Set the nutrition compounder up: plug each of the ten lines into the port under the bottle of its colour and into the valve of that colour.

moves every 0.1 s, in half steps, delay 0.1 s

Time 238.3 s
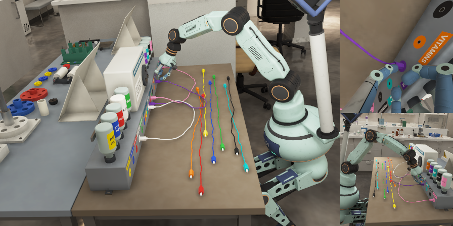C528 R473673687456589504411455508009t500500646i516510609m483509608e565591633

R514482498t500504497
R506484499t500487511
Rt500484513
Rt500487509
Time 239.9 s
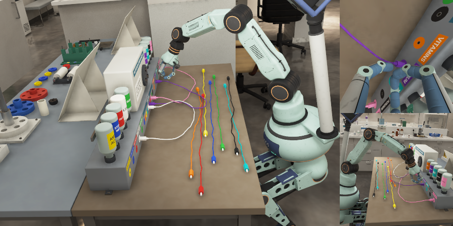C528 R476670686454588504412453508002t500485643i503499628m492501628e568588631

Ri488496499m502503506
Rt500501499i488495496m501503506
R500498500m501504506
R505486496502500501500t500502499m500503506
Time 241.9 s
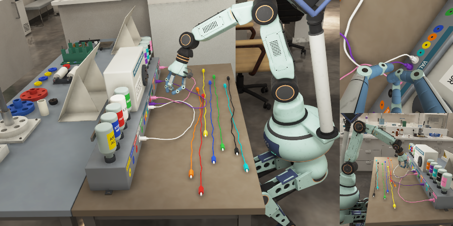C528 R487663616459589480410457498014t500485644i490494627m484509647e591576608

R515502395488488496500
R513502391488486496500t500498502
R513502394491486496500t500498501
R513504394489486494500
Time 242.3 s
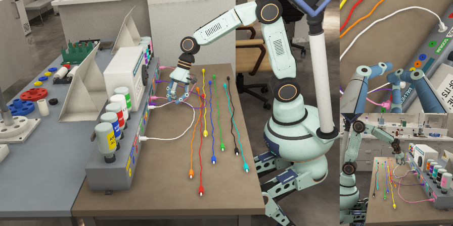C528 R490663596463588471409459494016t500482646i490494627m484509647e593575607

R512504393489486494500
R510502395489486494500
R512504393489486494500
R513504394489488494500
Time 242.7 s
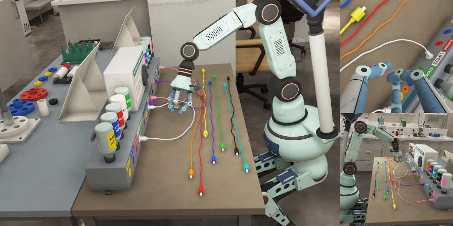C528 R493664569471587461408463486017t500481647i490494627m484509647e591576606

R513504394489488494500
R513506394489486494500
R513506391491486496500
R513506394491488496500
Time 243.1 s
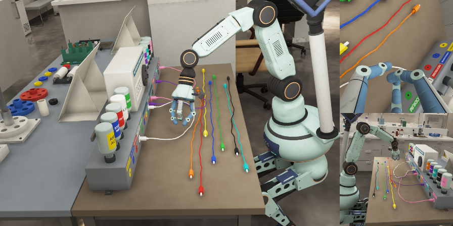C528 R496665548478586453408465481017t500481647i490494627m484509647e586578603

R513506391491488496500
R510506395491488496500
R512508393492488497500
R512510399492488497500
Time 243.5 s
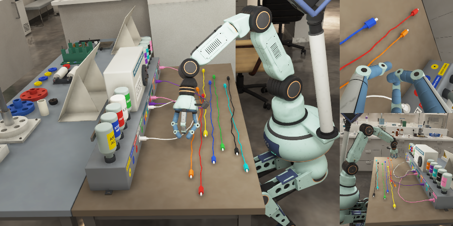C528 R499666522486583446409468473017t500481647i490494627m484509647e579582597

R512512406492488497500
R509516416494490498500
R508520428497492498500
R506530452498496496500
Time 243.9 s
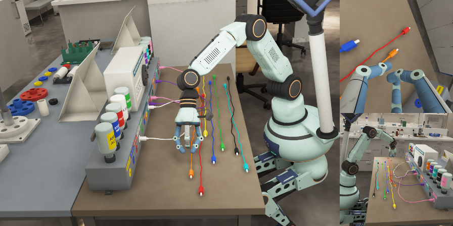C528 R502669502492582443411469467017t500481647i490494627m484509647e572587588

R504536475499498494500
R500524493
R498508499500500500500
hold
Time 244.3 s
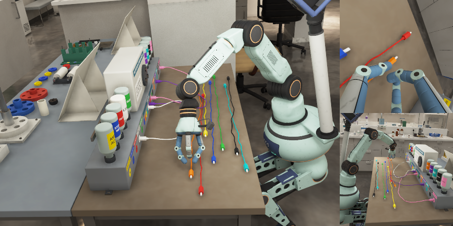C528 R502675497495582443410471466017t500481647i490494627m484509647e568591584

hold
R501508488
R503518480
R502528481500498500500
R501532488
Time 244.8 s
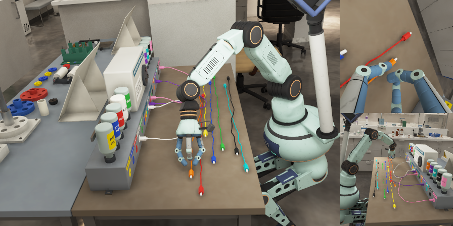C528 R503676496495582443411471466017t500481647i490494627m484509647e567593582

R501528496
R501518498
R500508500
hold
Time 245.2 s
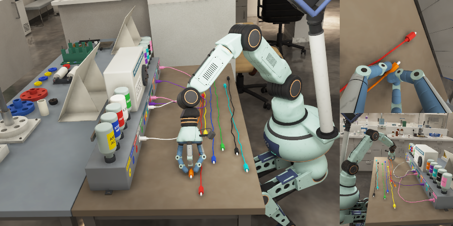C528 R503682494496582442411471465017t500481647i490494627m484509647e565595580

hold
hold
Rt500511500m511494499
hold
Rt500509500
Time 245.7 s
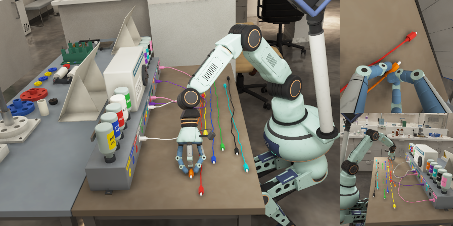C528 R503683494496582442411471465014t500483647i490494627m486508647e565595580

Rt500508499m509493497
Rt500511497m512490494
Rt500514495
Rt500514493
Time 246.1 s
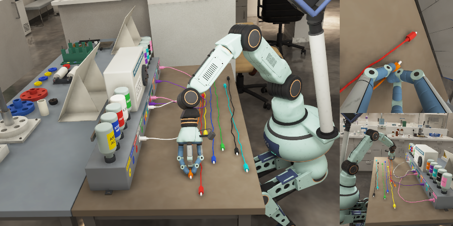C528 R503683494496582442411471465007t500490648i490494627m490509649e565595580

Rt500513492
Rt500511491
hold
hold
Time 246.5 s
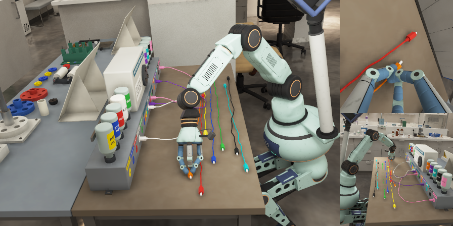C528 R503683494496582443411471465006t500493646i489494627m491511649e565595580

hold
R500488500
R500474503499502502500
R498462509498506503500
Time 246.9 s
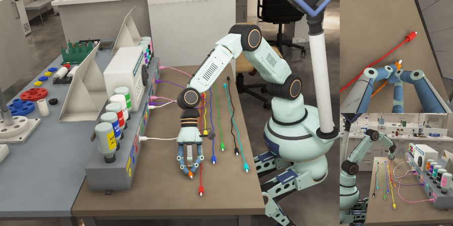C528 R503682494496582443411471465006t500493646i489494627m493511649e566595580

R497456518499510502500
R491460538501518498500
R485470559505528496500
R482478569506534495500
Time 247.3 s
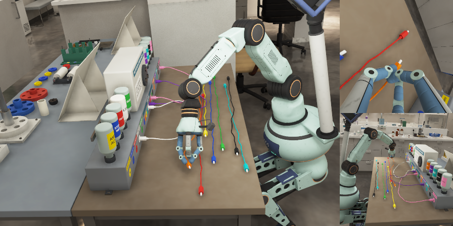C528 R502674498490581443409470473006t500493645i489494627m493511649e570590585

R482486569506534492500
R482490567506536492500
R482494567506536492500
R485496562506536492500
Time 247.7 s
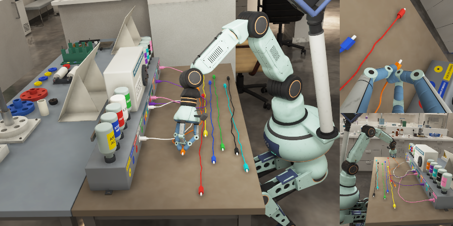C528 R497670513480584450403475496006t500493645i489494627m493511649e575585591

R484496561505538494500
R486496557504536495500
R486496557504536495500
R485498559502538494500
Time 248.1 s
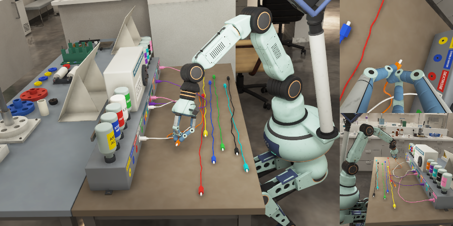C528 R494669525473587458404480519006t500493645i489494627m493511649e579582596

R485498556501538496500
R486500557502538497500
R485498556501538498500
R485498556498538499500
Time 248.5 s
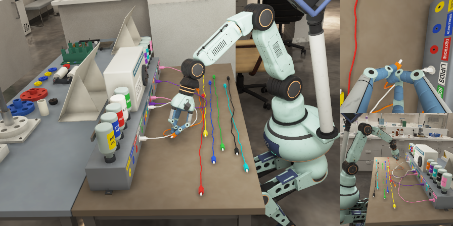C528 R491669540465588469414483548006t500493645i489494627m493511649e582580599

R485500556498536499500
R483500558498538499500
R483500558499538502500
R483500558498536503500
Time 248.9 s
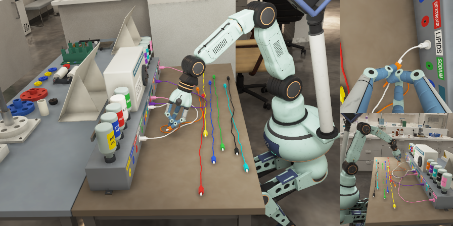C528 R487669553459588479431484570006t500493645i489494627m493511649e584579601

R481500561498538503500
R480502565498538503500
R479502564498536503500
R476502565496536505500
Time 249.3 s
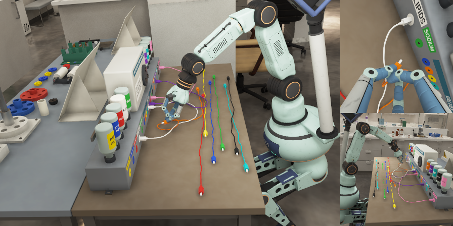C528 R483669566452587489453485587006t500493645i489494627m493511649e586578603

R469506567496536505500
R462512559496532505500
R455516549498528503500
R454518528500518503500
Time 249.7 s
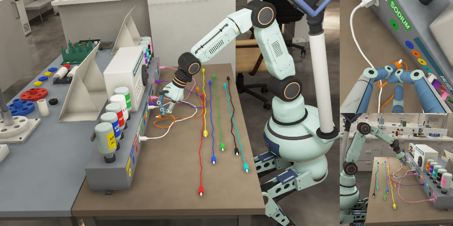C528 R476670580448585500478487597006t500493645i489494627m493511649e583579603

R457518513500510503500
R475512503
hold
hold
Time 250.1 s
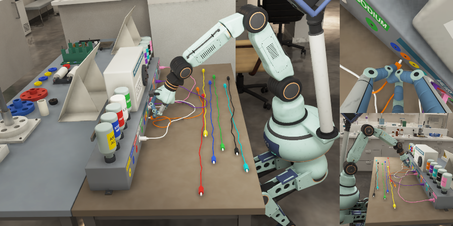C528 R468674584447585504487487598006t500493645i489494627m493511649e576582601

hold
hold
R497500500500502500500
R493500502501504498500
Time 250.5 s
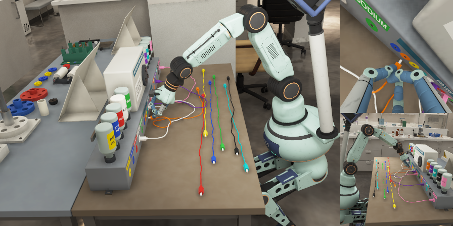C528 R468674584447585504487487598006t500493645i489494627m493511649e576582601

R490502503500506497500
R489502501500508497500
R489500501
R490500500500502500500
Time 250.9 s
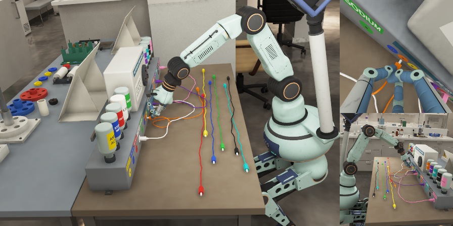C528 R466674585449585507492487599006t500493645i489494627m493511649e574583601

R493500502499502504500
R499504502500502513500
R499504502503496510500
R498498503501486496500
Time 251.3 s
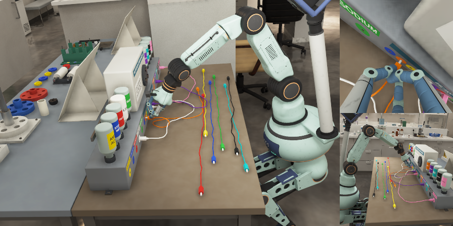C528 R465674585444583507493487599006t500493645i489494627m493511649e574583601

R494494505499490484500
R493494500499504479500
R494498495500516487500
R498502493501520506500
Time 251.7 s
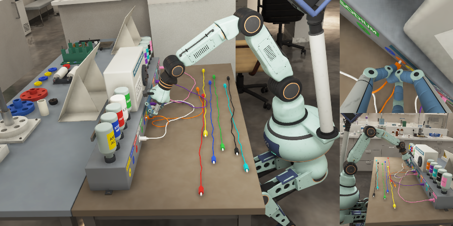C528 R464673585454588506490488599006t500493645i489494627m493511649e572585601

R500504497501510516500
R497504500500494513500
R495502504501490506500
R492500504501494498500
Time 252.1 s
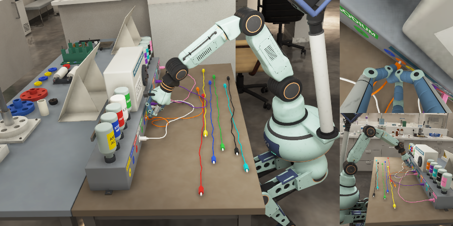C528 R464674585448585509495487599006t500493645i489494627m493511649e572584600

R492500501499498494500
R490500500499498494500
hold
R494502501499500502500
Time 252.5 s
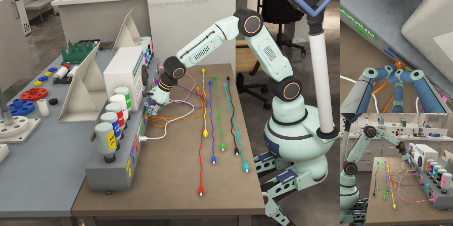C528 R463674585450586507492487599006t500493645i489494627m493511649e571585600

R496502499500500503500
R497502500500500503500
R500502500
hold
